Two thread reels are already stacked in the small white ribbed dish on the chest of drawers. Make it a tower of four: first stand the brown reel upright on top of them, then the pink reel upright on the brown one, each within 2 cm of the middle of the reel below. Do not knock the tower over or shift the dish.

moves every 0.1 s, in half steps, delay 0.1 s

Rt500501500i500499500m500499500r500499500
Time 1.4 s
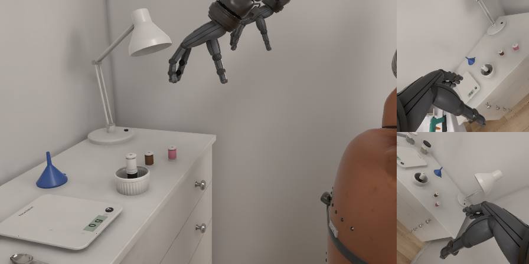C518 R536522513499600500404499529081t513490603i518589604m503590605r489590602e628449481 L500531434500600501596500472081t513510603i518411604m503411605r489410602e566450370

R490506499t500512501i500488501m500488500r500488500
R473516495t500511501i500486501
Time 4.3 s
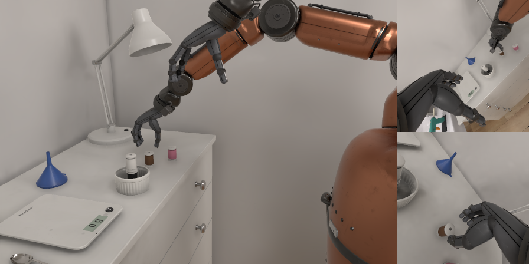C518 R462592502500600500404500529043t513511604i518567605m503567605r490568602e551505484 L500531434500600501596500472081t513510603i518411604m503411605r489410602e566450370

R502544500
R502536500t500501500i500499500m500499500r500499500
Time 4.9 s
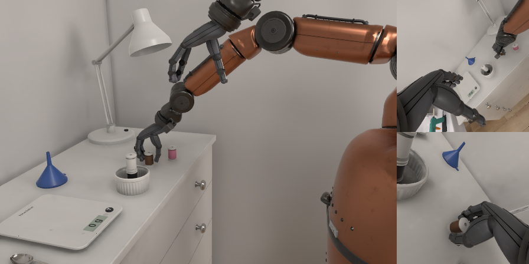C518 R462603502500600500404500529027t513519604i518559606m503559605r490560603e549513483 L500531434500600501596500472081t513510603i518411604m503411605r489410602e566450370

Ri500496500m500496500r500496500
Rt500503500i500495500r500494500
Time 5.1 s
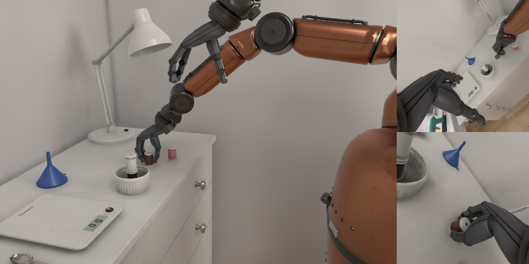C518 R462603502500600500404500529024t513521604i518557605m503558605r490558603e549513483 L500531434500600501596500472081t513510603i518411604m503411605r489410602e566450370

Rt500504500i500494500m500495500r500494500
Rt500504500i500494500m500495500r500494500
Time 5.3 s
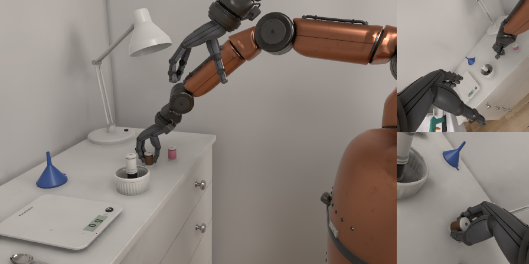C518 R462603502500600500404500529019t513523604i518554606m503555605r490554603e549513483 L500531434500600501596500472081t513510603i518411604m503411605r489410602e566450370

Rt500504500i500494500m500495500r500494500
Rt500502500m500495500r500494499
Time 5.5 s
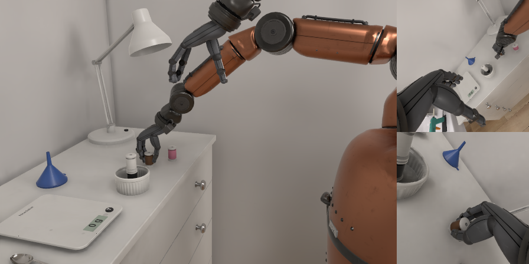C518 R462603502500600500404500529015t513525604i518551606m503553605r489550603e549513483 L500531434500600501596500472081t513510603i518411604m503411605r489410602e566450370

Rt500499500i500499499m500495500r500494499
Rm500495500r500495500
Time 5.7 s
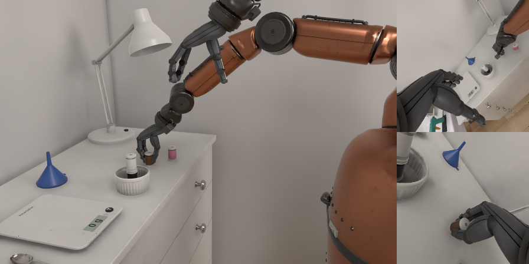C518 R462603502500600500404500529012t513525605i518550606m503549605r489547602e549513483 L500531434500600501596500472081t513510603i518411604m503411605r489410602e566450370

Rt500505499i500496499m500500499
Rt500508498i500495499
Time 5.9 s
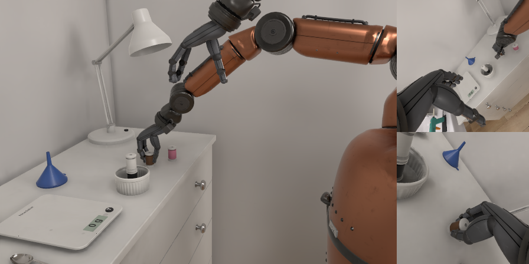C518 R462603502500600500404500529013t513523605i518549605m503547606r489544602e549513483 L500531434500600501596500472081t513510603i518411604m503411605r489410602e566450370

hold
Rm500499500
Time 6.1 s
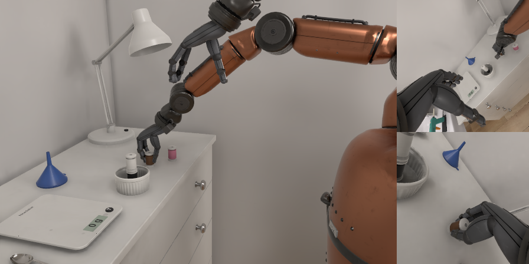C518 R462603502500600500404500529011t513525605i518549606m503548605r489542602e549513483 L500531434500600501596500472081t513510603i518411604m503411605r489410602e566450370

Rt501505499
hold
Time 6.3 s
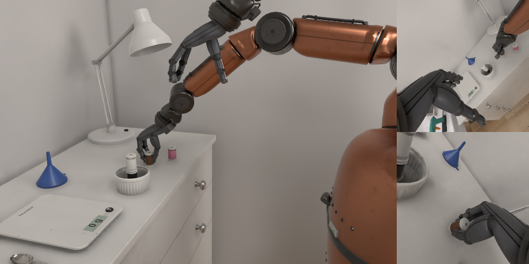C518 R462603502500600500404500529011t512525604i518549606m503549605r489542602e549513483 L500531434500600501596500472081t513510603i518411604m503411605r489410602e566450370

hold
R502482498
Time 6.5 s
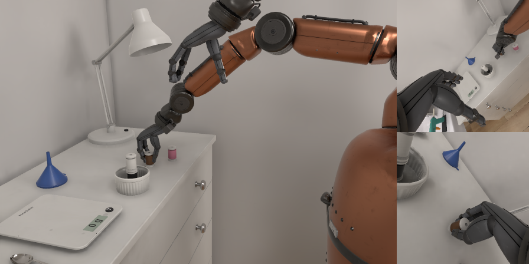C518 R462603502500600500404500529011t512525604i518549606m503549606r489542602e549513483 L500531434500600501596500472081t513510603i518411604m503411605r489410602e566450370

R499460490
R496438470
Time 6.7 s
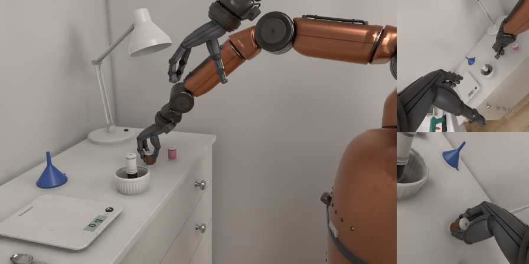C518 R462602502500600500404500529011t512525604i518549606m503549606r489542602e549512483 L500532434500600501596500472081t513510603i518411604m503411605r489410602e566450370

R492426451
R489424433
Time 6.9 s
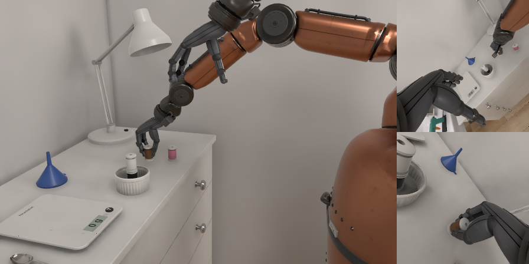C518 R462595499500600500404500529011t512525604i518549606m503549606r489542602e549506481 L500531434500600500596500472081t513510603i518411604m503411605r489410602e566450370

R488430421
R487436413
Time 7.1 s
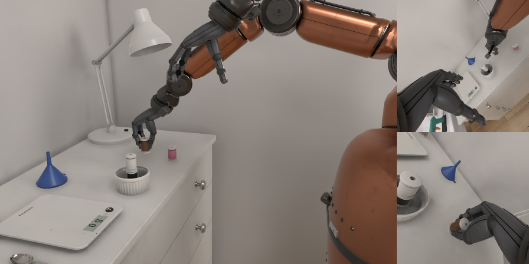C518 R460587492500600500404500529011t512525604i518549606m503549606r489542602e550500476 L500531434500600501596500472081t513510603i518411604m503411605r489410602e566450370

R486446409
R487462413
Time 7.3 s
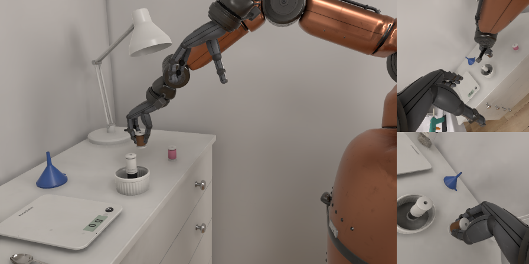C518 R459580483500600500404500529011t512525604i518549606m503549606r489542602e550495470 L500531434500600501596500472081t513510603i518411604m503411605r489410602e566450370

R488480421
R491504447
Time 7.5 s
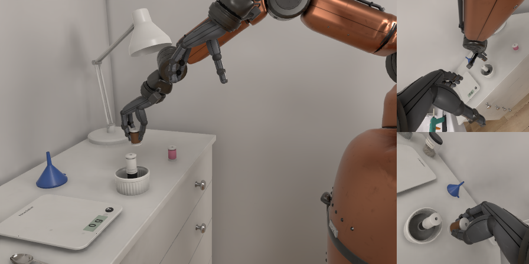C518 R457576473500600500404500529011t512525604i518549606m503549606r489542602e550492463 L500531434500600501596500472081t513510603i518411604m503411605r489410602e566450370

R495518474500498500500
R499516490
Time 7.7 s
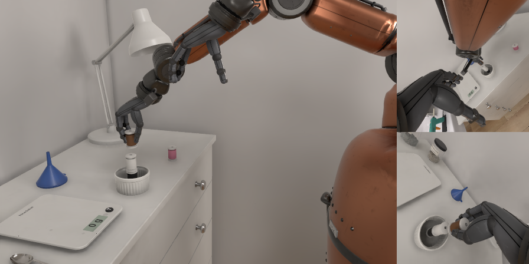C518 R456575466500600500404500529011t512525604i518549606m503549606r489542602e549493459 L500531434500600501596500472081t513510603i518411604m503411605r489410602e566450370

hold
Rt502505499i499495499
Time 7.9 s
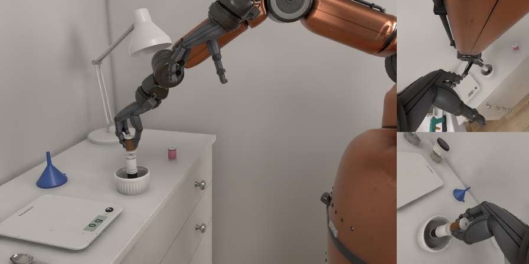C518 R456578465500600500404500528011t512525604i518549606m503549606r489542602e548494458 L500532434500600501596500472081t513510603i518411604m503411605r489410602e566450370

hold
R500500500
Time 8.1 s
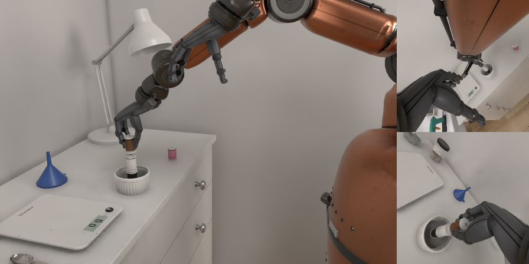C518 R456578465500600500404500528011t512525604i518549606m503549606r489542602e548494458 L500531434500600501596500472081t513510603i518411604m503411605r489410602e566450370

R500504498
R500506498
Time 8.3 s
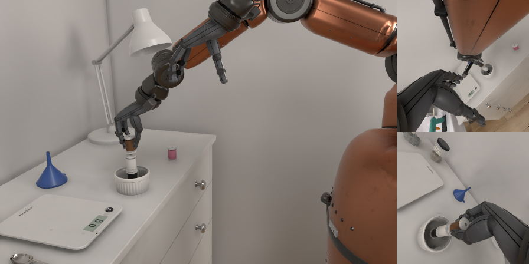C518 R456578465500600500404500528011t513525605i518549606m503548606r489542602e548494458 L500531434500600501596500472081t513510603i518411604m503411605r489410602e566450370

R500506498
R500506498
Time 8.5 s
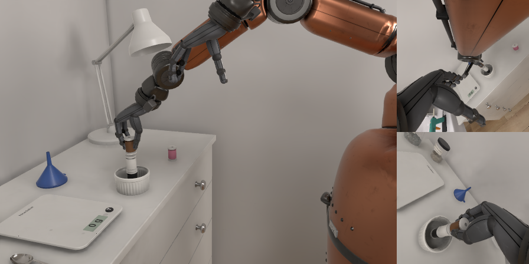C518 R456578465500600500404500528011t513525605i518549606m503548606r489542602e548495458 L500531434500600501596500472081t513510603i518411604m503411605r489410602e566450370

R500504500
R500502500
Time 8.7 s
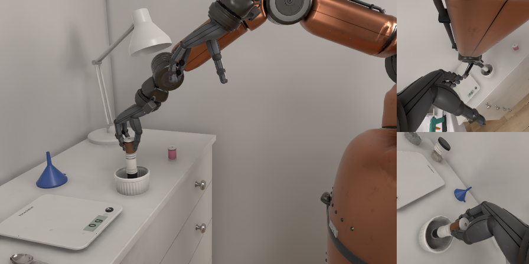C518 R456579465500600500404500528011t513525605i518548606m503548606r489542602e548495458 L500531434500600501596500472081t513510603i518411604m503411605r489410602e566450370

hold
R500502500
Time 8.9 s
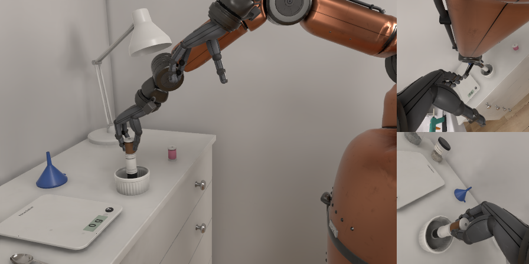C518 R456579465500600500404500528011t513525605i518548606m503548606r489542602e548495458 L500531434500600501596500472081t513510603i518411604m503411605r489410602e566450370

hold
hold
Rt500504499i500496498
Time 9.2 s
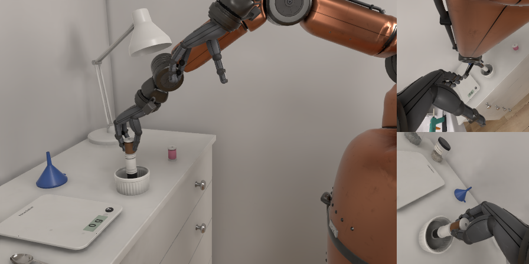C518 R456579465500600500404500528011t513525605i518548606m503548606r489542602e548495458 L500531434500600501596500472081t513510603i518411604m503411605r489410602e566450370

Rt500501500i500499500
Rt500499500i500501500m500501500r500501500
